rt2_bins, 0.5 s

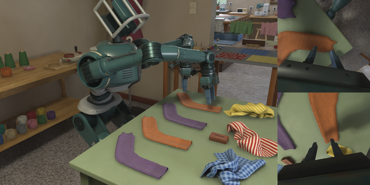R 520 84 867, 18 0 -98, 2 100 0, 44. L 319 222 850, -1 0 -100, -53 85 1, 44. Base. Camera 884 -1115 1362, -51 78 -35, 84 54 -2

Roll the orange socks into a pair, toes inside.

0 132 149 119 127 126 128 153 125 124 124 128 128 137 153 128 128 128
